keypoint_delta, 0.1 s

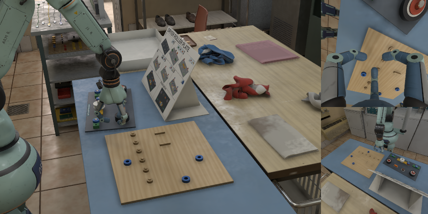R -195 732 1283, 0 100 1, 99 0 14, 39, tips 0 -27 133, 24 14 133, -24 14 132. Base. Camera 1685, -2 47 88, 100 4 0

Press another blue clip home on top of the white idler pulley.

R516503451502500499502500499t500500500i500500500m499500500 B500500500
